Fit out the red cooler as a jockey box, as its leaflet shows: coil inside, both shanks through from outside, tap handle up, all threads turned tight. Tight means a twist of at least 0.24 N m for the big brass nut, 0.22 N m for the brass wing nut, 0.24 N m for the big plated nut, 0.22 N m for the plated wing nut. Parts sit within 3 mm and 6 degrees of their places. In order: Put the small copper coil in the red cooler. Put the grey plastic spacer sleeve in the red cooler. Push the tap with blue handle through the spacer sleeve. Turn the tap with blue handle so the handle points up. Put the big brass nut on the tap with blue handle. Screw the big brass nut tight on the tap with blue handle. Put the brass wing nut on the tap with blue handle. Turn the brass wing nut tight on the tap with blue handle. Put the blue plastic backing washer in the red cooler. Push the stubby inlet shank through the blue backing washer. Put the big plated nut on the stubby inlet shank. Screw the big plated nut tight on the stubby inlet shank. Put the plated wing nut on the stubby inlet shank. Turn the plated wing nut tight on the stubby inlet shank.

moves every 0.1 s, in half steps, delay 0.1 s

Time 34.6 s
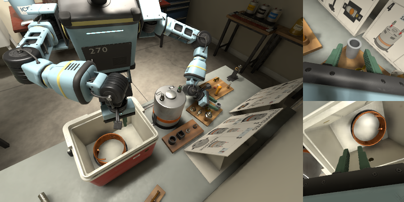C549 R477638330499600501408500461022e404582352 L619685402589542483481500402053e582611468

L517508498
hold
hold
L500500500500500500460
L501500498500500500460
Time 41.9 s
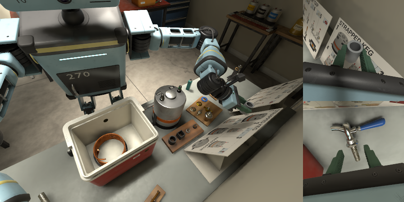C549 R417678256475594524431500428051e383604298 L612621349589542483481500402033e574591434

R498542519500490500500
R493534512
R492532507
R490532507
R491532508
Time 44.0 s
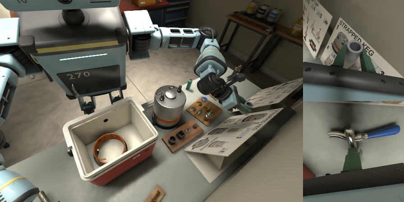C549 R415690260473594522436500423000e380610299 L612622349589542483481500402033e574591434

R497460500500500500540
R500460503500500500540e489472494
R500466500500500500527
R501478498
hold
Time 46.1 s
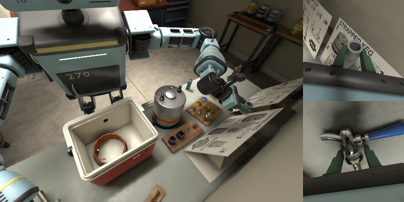C549 R412696262473594523434500424050e377613300 L612621349589542483481500402033e574591434

R500498500501500498460
R500500500501500498460
R500500500500500500460
R500500500499500502467
hold
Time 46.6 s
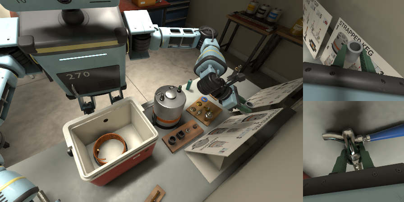C549 R412696262474594523434500424032e377613300 L612621349589542483481500402033e574591434

hold
R499480502
R499460502e484472491
R500448497e483464490
R498446499
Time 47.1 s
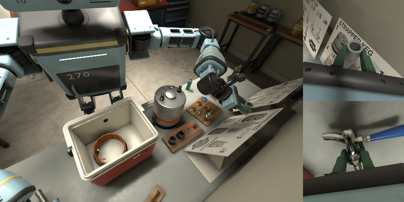C549 R412690262474594522434500424032e375610299 L612621349589542483481500402033e574591434

R500446500
R500450500
R500470500
hold
hold
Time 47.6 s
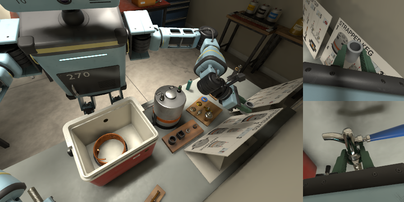C549 R412680262474594523434500424032e371604297 L612621349589542483481500402033e574591434

hold
B499500499
B495501492
B487502480
B477503465
B469504452
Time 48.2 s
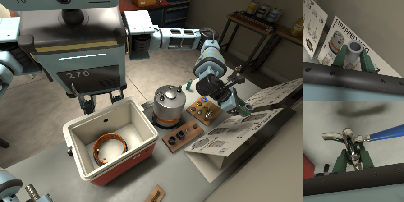C549 R406681266475594524431500427032e368604301 L609622344588542479477500403033e575591433

B462506441
R500496503 B457507433
B454507429
B453508427
B454508429
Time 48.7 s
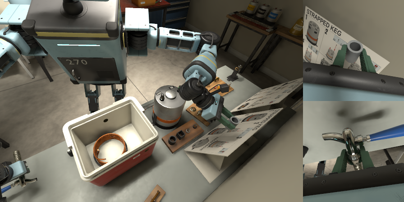C549 R370680298481594529416500446032e342604338 L585621327581542459455500411033e573591420

B457507433
B463506442
R501498498502500501500 B469505452
B478503464
B487501478
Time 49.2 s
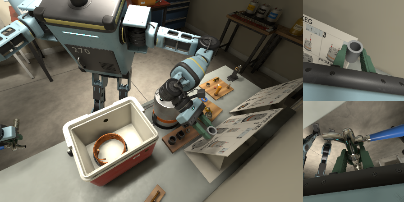C549 R344680335488594532406500465032e326604382 L561621315570542442436500423033e570591408

hold
hold
hold
hold
hold
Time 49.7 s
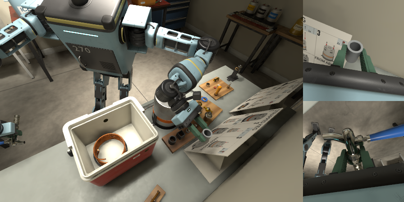C549 R342680339489594533405500468032e324604389 L558622313568542441434500425033e568591406

hold
hold
hold
hold
R514492508501484496500 L475506506513500510500
R531488518500466490500 L443512512526502522500
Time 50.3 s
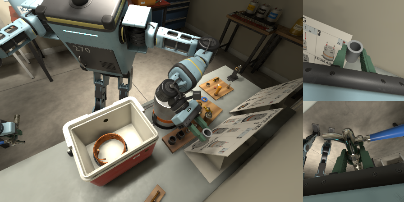C549 R342680339489594533406500467032e324604390 L558622314568543441434501424033e568591406

R550484527499448484500 L407518521542502534500
R561480535500434480500 L385522527553502542500
R568478539500428477500e484486508 L374522531560502547500
R570478540502426477500e489486504 L370522533561504548500
R567478540501426478500e494490501 L369520535560504550500
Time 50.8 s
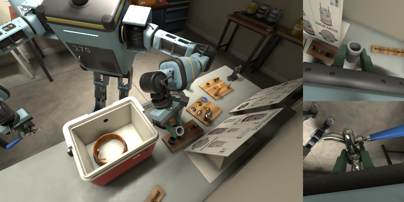C549 R356676346489596526434512426032e319602392 L533626319547580464431508428033e562592392

R570478540500426480500e497492500 L366516535559504552500e450502433
R570476537499426482500e504492498 L366512535557504550500e450494440
R568478539500426483500e509494494 L368512536556504552500e448502446
R568478539500426483500e512494491 L368510536556504555500e447518450
R570480540499424484500e514494488 L366512535556504555500e445534454
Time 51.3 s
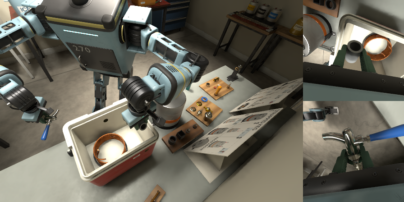C549 R376670358492598518509519402032e320600392 L494631330499598519422511438033e548593375

R568478539496424485500e518492486 L369518532555504554500e441544458
R570476537495424486500e524490485 L375526534552504551500e442554467
R570476537497424488500e529490482 L392546544540502543500e459560484
R570478540497424490500e533492480 L414564551527500528500
R568478539496426492500e538492479 L443560550512498514500
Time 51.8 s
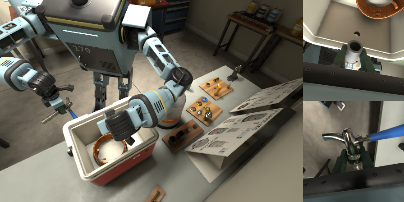C549 R395665368495599510574511433032e326598388 L462639340462571559417501445033e534605366

R568478539494426491500e541490478 L466546542504498505500
R570478540496424492500e546488479 L486526525
R567478540495424494500e551488478 L496510509
R568476539492422494500e556484479 L498504503
R568482539494424495500e560488480
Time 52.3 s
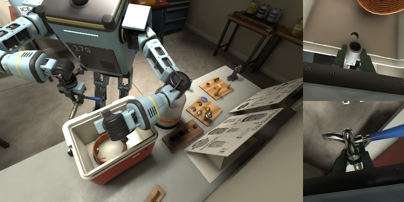C549 R412660378497600503600503491032e338595382 L456647347459568561417500444033e534611367

R573484532494424495500e563488482
R572496524494430495500e564494485
R556516502495456496500
R533532482498482499500
R514522481
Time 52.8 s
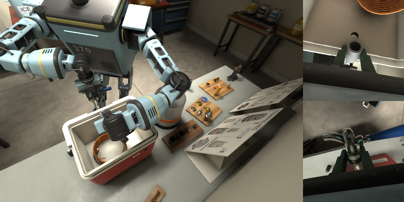C549 R432660384501600496585501552031e354594377 L456647347458567561417500444033e533612367

hold
hold
hold
hold
R505494496500502497500
R510488490
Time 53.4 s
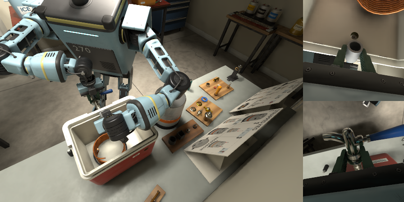C549 R433662382502600496585501553031e356596377 L456647347459568561417500444033e533612367

R511484488498500499500
R510486490
R509490494498500499500
R504494498
hold
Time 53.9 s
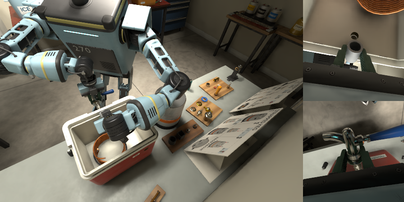C549 R435660380503600495585500553031e358595377 L456647347459567561417500444033e533612367

hold
R501496498
R504494495
R505492494
hold
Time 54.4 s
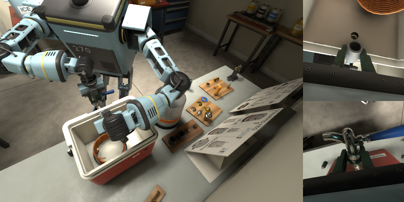C549 R436659379503600495585500553031e358595377 L456647347459568561417500444033e533612367

R502496497
R502494497
R502494497
R504494495
R504494495
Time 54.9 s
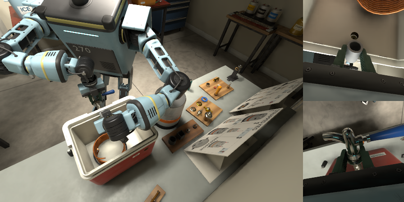C549 R437659378502600496585500552032e359594377 L456647347459567561417500444033e533612367

R502494497
R502498497495500496500
R502502497492498494500
R501504496492498494500
R501502496492498494500
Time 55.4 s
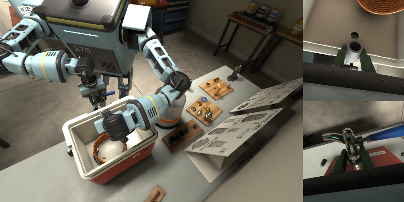C549 R437660377504600492585500553032e359595377 L456647347459568561417500444033e533612367

hold
R501498498
hold
hold
R501500498495500496500 L507508490492502494500
R500506497492498494500 L518512476482502487500
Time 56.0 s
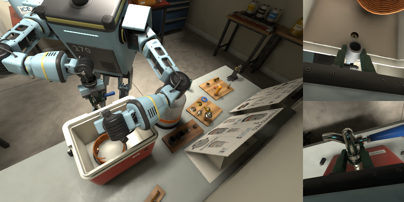C549 R437660376506599490585500553032e358595377 L456647347459568561417500444033e533612367

R499510494489496492500 L532516457470500480500
R502512491489496492500 L540516443464500475500
R512508477492498494500 L545514436460500473500
R524502461 L547516438460500473500
R532498454 L545520439460500473500
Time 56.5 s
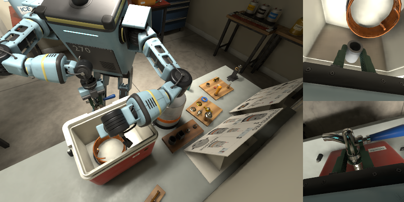C549 R439663372513597481583500556031e356597377 L465651334475590537417500445033e534607366

R531496456 L539526444465500476500
R527496460 L524530465478500486500
R524496465 L510528487
R518496476 L501518498
R511496486
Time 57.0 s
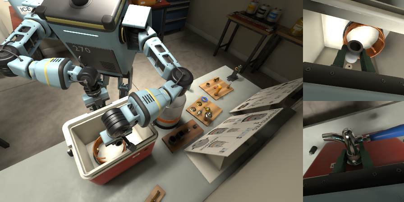C549 R446663361512598482583500555031e364597377 L472658324488598518417500444033e535606366

R506496492 L499500502
R504496495
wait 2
R500498500
hold
L498500503
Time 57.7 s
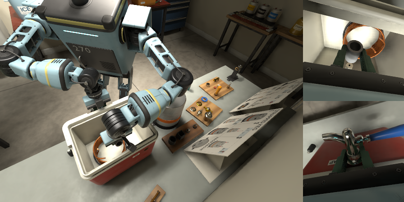C549 R448663359512598482583500555031e366597377 L472658324488598518417500444033e535606367

L489496514498498499500e504492501
L481492528
L480492530500498500500
L482496524
L487502518499498502500
